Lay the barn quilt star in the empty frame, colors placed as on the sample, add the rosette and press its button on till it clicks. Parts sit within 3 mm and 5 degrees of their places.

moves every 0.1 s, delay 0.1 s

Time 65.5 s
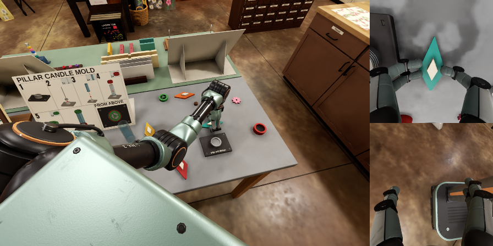C555 R545731155455578457416478550126t500425646i512574647m488574647e546614155 L533674368500600500476500597031t500525629i512477631m488477630e486613303 E532555

Lt500494500m500505500
Li500500499
Lt500502500i500499499m500505500
Lm500505500
hold
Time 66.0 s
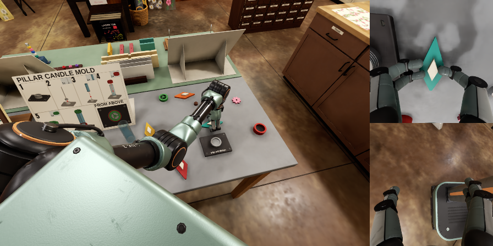C555 R545731155455578457416478550126t500425646i512574647m488574647e546614155 L533674368500600500476500597024t500522629i512478630m488483630e486613303 E532555

Lm500504500
Lm500504500
Lm500504500
Lm500504500
Lm500504500
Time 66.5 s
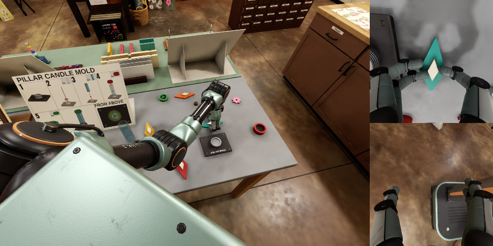C555 R545731155455578457416478550126t500425646i512574647m488574647e546614155 L533674368500600500476500597023t500523629i512478630m488489630e486613303 E532555

Lm500504500
Lt500498500i500501500m500499500
Lt500495499i500503499m500501499
Lt500493497i500505498m500502498
Lt500493497m500504498
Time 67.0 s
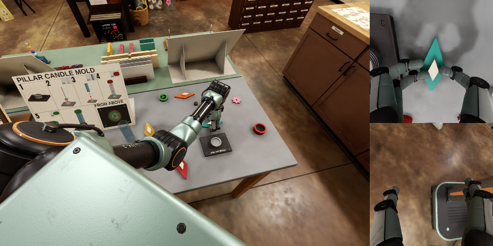C555 R545731155455578457416478550126t500425646i512574647m488574647e546614155 L533674368500600500476500597019t500520629i512480630m488490630e486613303 E532555

Lt500494498i500504499m500506498
L500496499
L500493499t500494499i500502500
L500487500i500502500m500508496
L498481500500499500500i500502500m500509495
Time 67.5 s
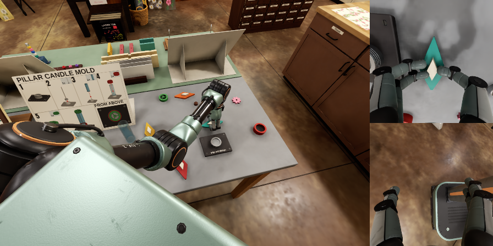C555 R545731155455578457416478550126t500425646i512574647m488574647e546614155 L533671368500600500476500597015t500518629i512484629m488489631e486613303 E532555

L497473498502496498500
L494470496504493497500
L489472493506491494500t500494498i500501500m500511495
L483476491509489492500
L477482488511488490500
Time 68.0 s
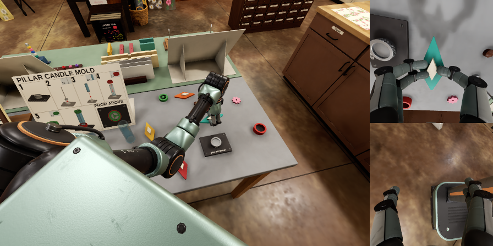C555 R545731155455578457416478550126t500425646i512574647m488574647e546614155 L529658366507599510463494593013t500518629i512486628m488489632e482619295 E532555

L472487486512487488500
L465492482513483486500
L459495478512479485500
L452496474507475488500
L445495472500471491500
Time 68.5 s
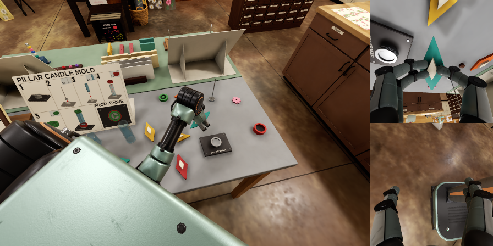C555 R545731155455578457416478550126t500425646i512574647m488574647e546614155 L511654356522592534433489573013t500518629i512486628m488489632e460630274 E532555

L443495472496470494500
L444496473495472496500m500511493
L451497476496477497500
L459497480497483497500
L471498486498489497500
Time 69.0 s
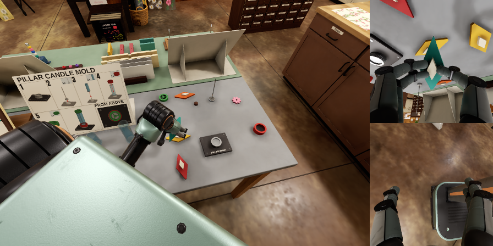C555 R545731155455578457416478550126t500425646i512574647m488574647e546614155 L485652343514592537407499538013t500518630i512486628m488489632e428627267 E532555

L483499492499494498500
L493499497
hold
hold
L500500500
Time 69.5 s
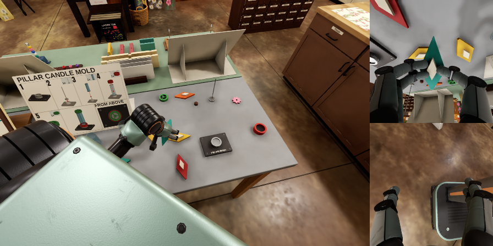C555 R545731155455578457416478550126t500425646i512574647m488574647e546614155 L480651341513592536406501533013t500518630i512486628m488489632e418623269 E532555

B499500501
B492500511
Lt500495498m500512492 B480501529
B468500546
B461500556
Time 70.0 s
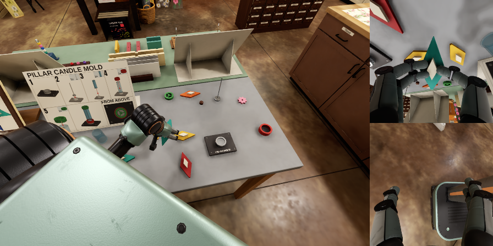C555 R544730154455578457416478550126t500425646i512574647m488574647e545614153 L479652340513592536406500533013t500518630i512486628m488489632e416623266 E532555

B462500553
B469501543
B483500524
B495502513
B500508517
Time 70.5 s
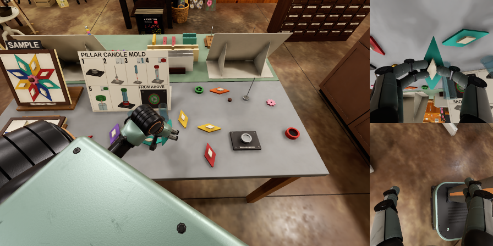C555 R546731157455579458416478550126t500425646i512574647m488574647e548614157 L481651342514592537406501533013t500518630i512486628m488489632e419623271 E532555

B500516531
B497523547
B495529559
L495499498500500499500 B493534568
B493537575
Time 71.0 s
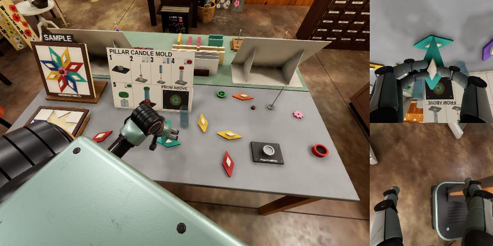C555 R545731156455578457416478550126t500425646i512574647m488574647e546614155 L480651341513592536406501533013t500518630i512486628m488489632e418623269 E532555

B493537577
B494535573
B494534569
B495528558
B496522546
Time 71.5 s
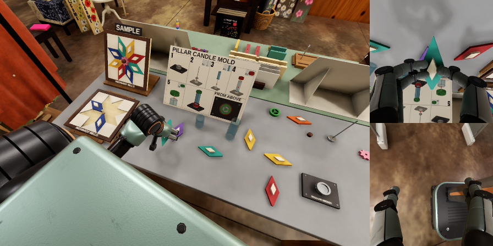C555 R546730155455578457416479550126t500425646i512574647m488574647e547614154 L480652341514592536406501533013t500518630i512486628m488489632e418623268 E532555

B498516533
B499508517
hold
L503499500t500496499m500512491
hold
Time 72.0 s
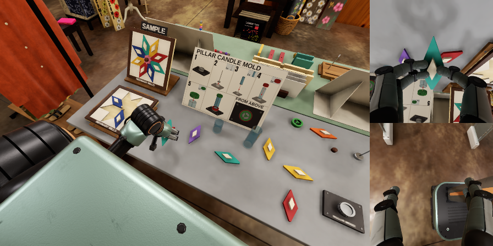C555 R545731155455578457416478550126t500425646i512574647m488574647e546614155 L480651341514592536406501533013t500518630i512486628m488489632e418623268 E532555

hold
hold
L496500503500499500500
L493500505500498499500
L487500509499495498500
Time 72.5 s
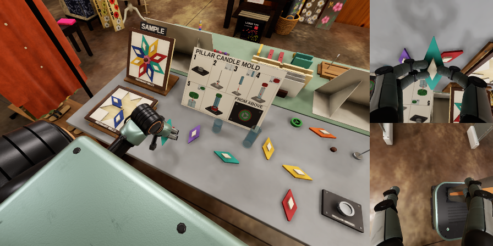C555 R545731155455578457416478550126t500425646i512574647m488574647e546614155 L479651342514592537405501532014t500518630i512486628m488490632e415622271 E532555

L480501513499493498500
L473501519499489497500
L466502524499484497500
L459502530500478498500
L454502533501474498500
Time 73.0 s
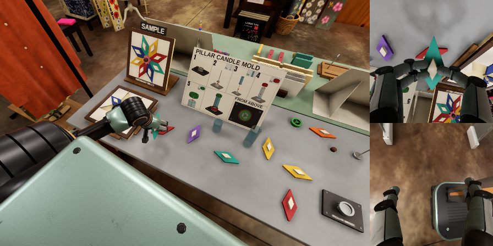C555 R545731155455578457416478550126t500425646i512574647m488574647e547614155 L464652352508592538401506508014t500519630i512486628m488490631e392598289 E532555

L451501535500470497500
L452501535498470496500
L451502537492470497500
L450502539486470497500
L455506535484473496500
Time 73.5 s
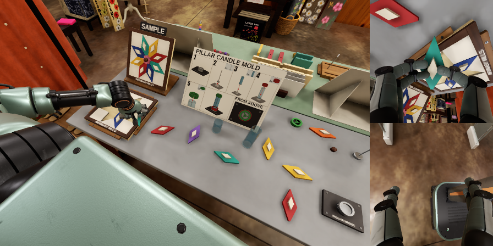C555 R545731155455578457416478550126t500425646i512574647m488574647e546614155 L438654372494596529411508456014t500519630i512486628m488490631e385570306 E532555

L464513526486479496500
L478522514491486497500
L491526505495491499500
L499520500499496500500
L502511499
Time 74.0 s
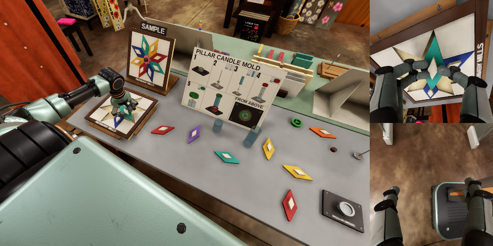C555 R545731155455578457416479550126t500425646i512574647m488574647e547614154 L428664378494599512425504435014t500519630i512486628m488490631e394591303 E532555

L501503499501500501500
hold
hold
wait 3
L502499499
hold
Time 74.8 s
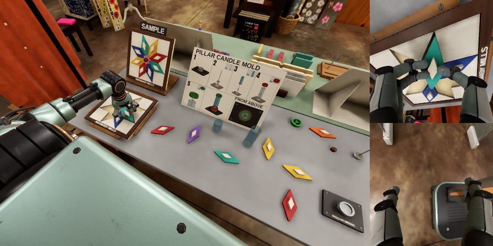C555 R545731155455578457416478550126t500425646i512574647m488574647e547614155 L428665379493599513425503435014t500519631i512486628m488490631e394592303 E532555

hold
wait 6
L501499499501500500500
L501499499503501499500
L502499499504501499500
L501502499
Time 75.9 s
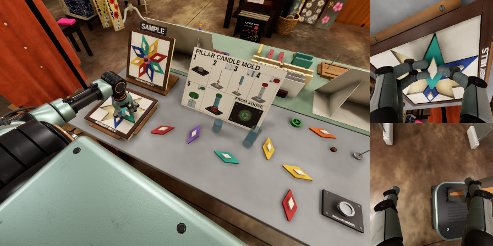C555 R545731155455578457416478550126t500425646i512574647m488574647e547614155 L428665378494599515424506435014t500519631i512486628m488490631e393590302 E532555

L501503499
L501504499
L501504499499500499500
L501504498498500498500t500494498m500511493
L501503499497500497500
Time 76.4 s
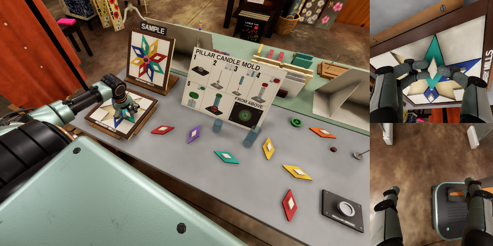C555 R545731155455578457416478550126t500425646i512574647m488574647e547614155 L429668378495599516424507435014t500519631i512486628m488490631e394592302 E532555

L500503500495500496500
L500504500494500495500
L500504500495500495500
L500503500496500496500
hold
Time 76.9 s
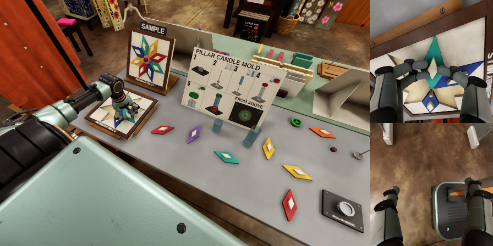C555 R545731155455578457416478550126t500425646i512574647m488574647e547614155 L429670378503600507425507435014t500519631i512486628m488490631e396594303 E532555

L501500499
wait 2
Lt500497498m500506496
Lt500499500m500501500
L500499499t500501500i500499500m500499500
Lt500503500i500497500m500497500
Lt500504500i500495500m500496500
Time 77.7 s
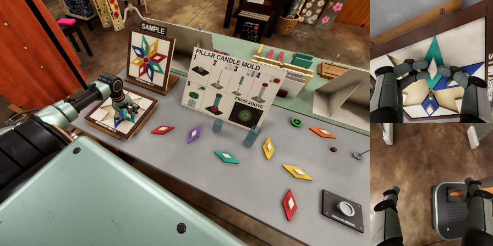C555 R545731155455578457416478550126t500425646i512574647m488574647e547614155 L429670378504600506425507435015t500520631i512486628m488489631e396594303 E532555

Lt500504500i500497500
Lt500504500i500499500
Li500501500
hold
hold
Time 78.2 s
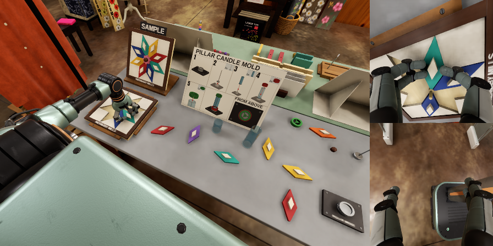C555 R545731155455578457416478550126t500425646i512574647m488574647e547614155 L429670378504600506425507435024t500525630i512483628m488485631e396594303 E532555

L501499500
hold
L501497499
L500495499
L500488499t500502500i500495501m500491499
L501478499500499500500t500501500i500494502
L505470498503494501500t500500499
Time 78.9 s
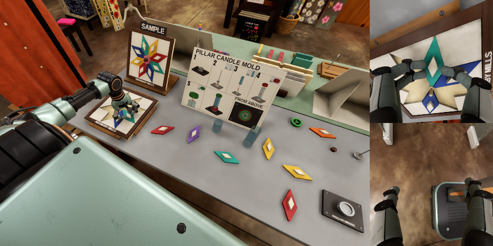C555 R545731155455578457416478550126t500425646i512574647m488574647e547614155 L429665378504600506425507434029t500526630i512480629m488480631e394590304 E532555

L514469494508487501500t500499499
L525474488514482501500
L534486482517479499500t500499500i500499500
L541495480517476495500
L545499480514472490500
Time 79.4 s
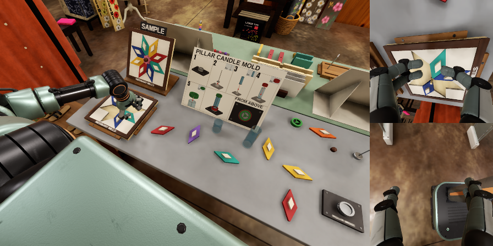C555 R545731155455578457416478550126t500425646i512574647m488574647e547614155 L442656373499596529448524418031t500525629i512477630m488477630e386578303 E532555

L548499480509468487500
L545499482496469488500
L543499484484471489500
L541505487478474493500
L540512487476475497500
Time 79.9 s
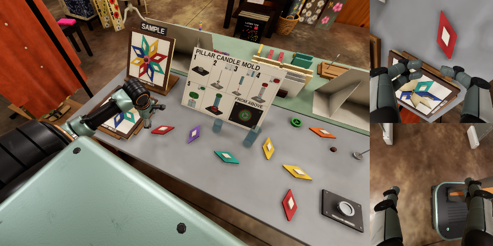C555 R545731155455578457416478550126t500425646i512574647m488574647e547614155 L464656364502598519503519402031t500525630i512477630m488477630e410612296 E532555

L529520490481481499500
L515526494489487500500
L503522497495493501500
L499513498
hold
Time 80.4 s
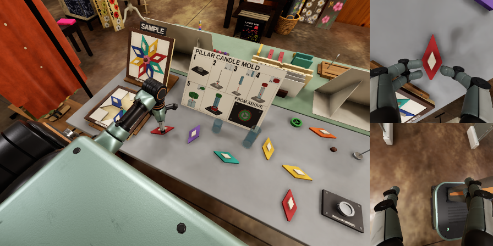C555 R545731155455578457416478550126t500425646i512574647m488574647e546614155 L472666360500600499524499403031t500525630i512477630m488477630e428621296 E532555

L500501500501500500500
hold
hold
hold
L499499499
hold
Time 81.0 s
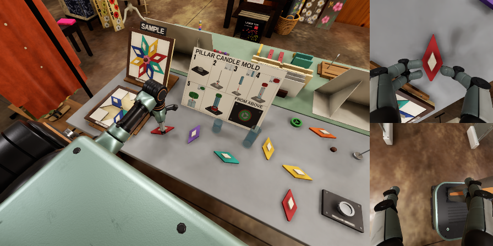C555 R545731155455578457416478550126t500425646i512574647m488574647e546614155 L472667360500600500524500403031t500525630i512477630m488477630e428621296 E532555

L500504499
L501510499500499500500
L502514499
L501513500
L500510500
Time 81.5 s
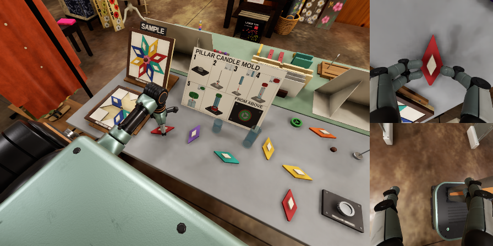C555 R545731155455578457416478550126t500425646i512574647m488574647e546614155 L473672360500600500525500403031t500525630i512477630m488477630e429622295 E532555

L499507500
L500503500
hold
L500500499
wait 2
Lt500495500i500505500m500505500
hold
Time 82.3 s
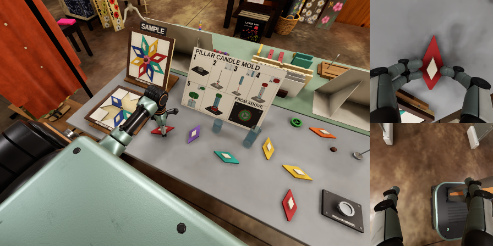C555 R545731155455578457416478550126t500425646i512574647m488574647e546614155 L473674361500600500525500403029t500524629i512477630m488477630e430622294 E532555

hold
Lt500497500i500505500m500505500
Li500504500m500504500
Lt500498500i500504500m500504500
Lt500497500i500504500m500504500
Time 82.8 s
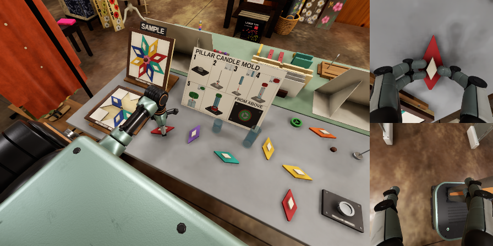C555 R545731155455578457416478550126t500425646i512574647m488574647e546614155 L472674360500600500525500403017t500519629i512485630m488484630e430622294 E532555

Lt500496500i500504500m500504500
Lt500501500i500504500m500504500
Li500499500m500502500
Lt500498499i500501499m500501499
Lt500495498i500502499m500502499
Lt500492497i500505498m500503498
Lt500494497
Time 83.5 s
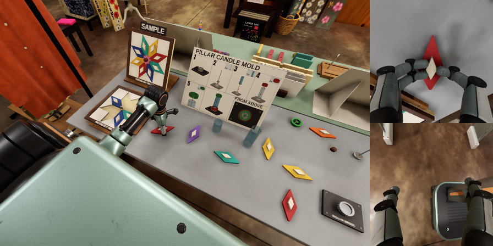C555 R545731155455578457416478550126t500425646i512574647m488574647e546614155 L472674360500600500525500403012t500517629i512487630m488487630e430622294 E532555

L500498500t500494497i500506498m500505498
L500496500
L500490500
L500479500
L496468503504501499500
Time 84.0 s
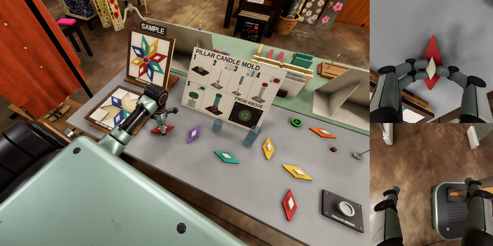C555 R545731155455578457416478550126t500425646i512574647m488574647e546614155 L473669361500600500524500403012t500516629i512487631m488487630e429622295 E532555

L485462509513504498500
L473463516522507499500
L462477523528508501500
L456489530525509503500
L452496536512510507500
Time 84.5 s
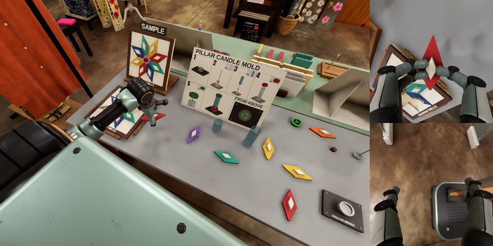C555 R545731155455578457416478550126t500425646i512574647m488574647e547614155 L458656371501594535513535407012t500516629i512487631m488488630e401605296 E532555

L454499539497509511500
L458499537485507512500
L464501532479505510500
L472505525480504507500
L479512517484504505500
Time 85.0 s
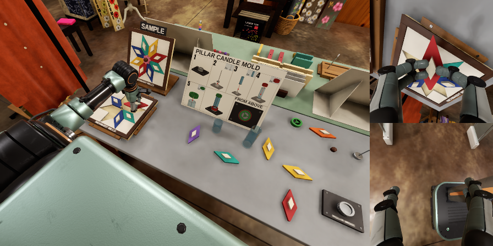C555 R545731155455578457416478550126t500425646i512574647m488574647e546614154 L437656388489598514497514401012t500516629i512487631m488488630e407601309 E532555

L488520508489503503500
L495522502494502502500
L499516499
L500507499
L501502499t500495498i500506496m500505497
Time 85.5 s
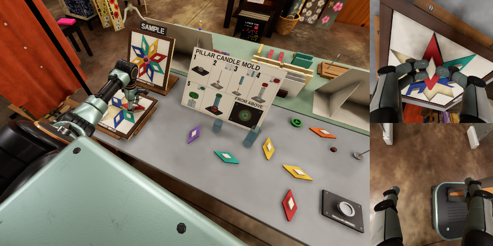C555 R545731155455578457416478550126t500425646i512574647m488574647e546614154 L434665390487599504493503400012t500516629i512487631m488488631e416605313 E532555

hold
hold
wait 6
L500499499
L499500498501501500500
L498502498
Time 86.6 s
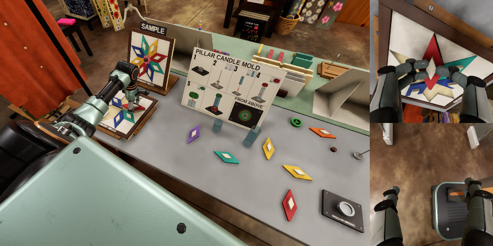C555 R545731155455578457416478550126t500425646i512574647m488574647e547614155 L434665390487599504493503400012t500516629i512487631m488488630e416605312 E532555

L499503498501501500500
L500504499
L501504499
L502504499
L502503499500500498500
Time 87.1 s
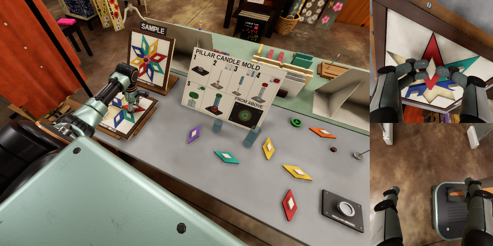C555 R545731155455578457416478550126t500425646i512574647m488574647e547614155 L433668390487599505492504400012t500516629i512487631m488488630e416606311 E532555

L501503499500500496500
L499503499500500494500
L499504499500500492500
L499504499499500492500t500495499i500507496
L499504499499500494500
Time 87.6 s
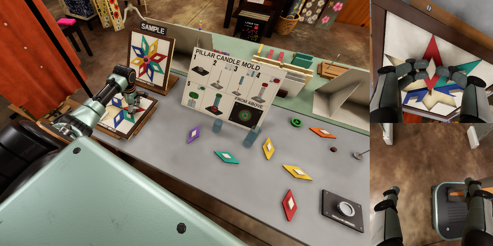C555 R545731155455578457416478550126t500425646i512574647m488574647e547614155 L434670390496600505492505400012t500516629i512487630m488488630e414604311 E532555

hold
L501500499500500499500
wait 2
Lt500497499i500505497m500504498
Lt500499500i500501500m500501500
Lt500501500i500499500m500499500
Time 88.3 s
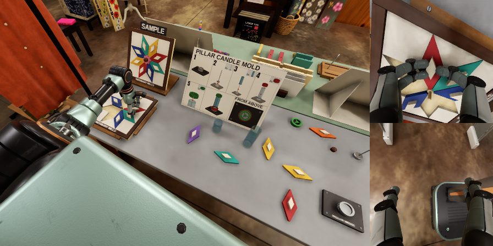C555 R545731155455578457416478550126t500425646i512574647m488574647e547614155 L434671390500600504493504400013t500517629i512487631m488487631e413604311 E532555

Lt500503500i500497500m500497500
Lt500504500i500496500m500496500
Lt500505501i500496500m500496500
Lt500504501
Lt500504501i500498500m500498500
Lt500504501
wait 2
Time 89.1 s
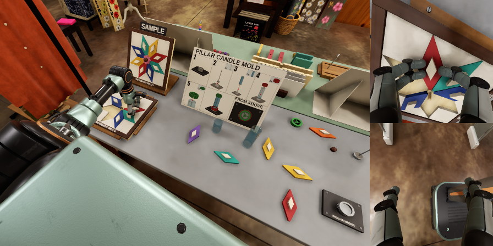C555 R545731155455578457416478550126t500425646i512574647m488574647e547614155 L434671390500600504493504400023t500522628i512482631m488482631e413604311 E532555

L500499499
L500498499
L499496500
L500492500t500505501i500494500m500495500
L500485500t500502501
L500478499502500500500t500501500m500495500
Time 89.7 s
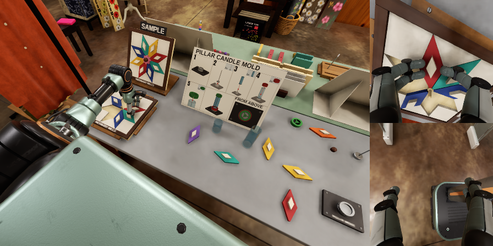C555 R545731155455578457416478550126t500425646i512574647m488574647e547614154 L434668390500600504493504400030t500526630i512478631m488479631e412603311 E532555

L500468499505498500500t500499500i500498500
L501460498509497501500
L503456497515496502500t500499500
L507457495520496502500
L511462493520496501500
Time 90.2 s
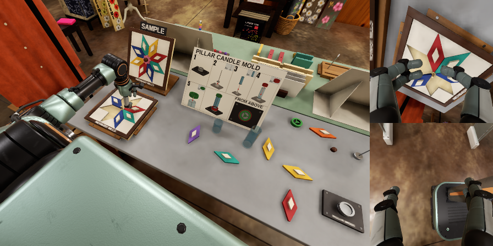C555 R545731155455578457416479550126t500425646i512574647m488574647e547614155 L435649390497597525498525403031t500525630i512476631m488476631e395588308 E532555

L515466492518496500500
L528469488513496496500
L543472483507495492500
L554475480502494489500
L557478480500494488500
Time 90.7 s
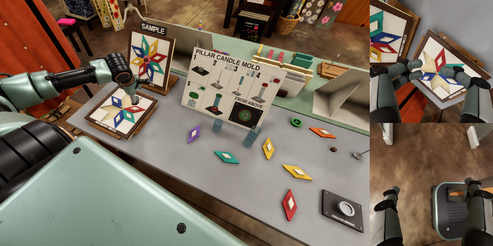C555 R545731155455578457416478550126t500425646i512574647m488574647e547614155 L451634383501590543509543410031t500525630i512476631m488476631e389576309 E532555

L550481482499496491500
L540485485499497495500
L529490489499498497500
L519494493
L510496496500499500500
